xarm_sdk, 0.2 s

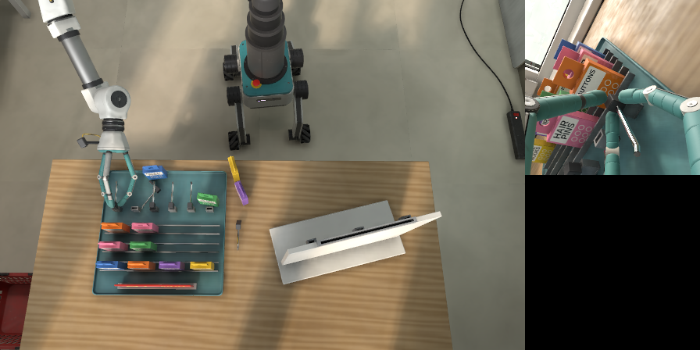R 695 -510 46, 94 -9 -34, -33 4 -94, 16, tips 0 -14 200, 12 7 200, -13 7 200. Base. Camera 991 -115 1139, -30 3 -95, 10 100 0
arm.set_servo_cartesian([695.5, -509.6, 46.4, -109.6, 0.1, -95.8])
arm.set_gripper_position(77)
arm.move_thumb(0.0, -13.8, 199.5)
arm.move_index(12.4, 7.2, 200.0)
arm.move_middle(-12.9, 7.5, 199.6)
base.move(0.0, 0.0, 0.0)

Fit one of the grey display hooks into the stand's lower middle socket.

arm.set_servo_cartesian([695.5, -509.6, 46.6, -109.6, 0.1, -95.8])
arm.set_gripper_position(54)
arm.move_thumb(0.0, -8.8, 199.5)
arm.move_index(11.4, 7.2, 199.9)
arm.move_middle(-12.8, 7.4, 198.6)
base.move(0.1, -0.1, 0.0)
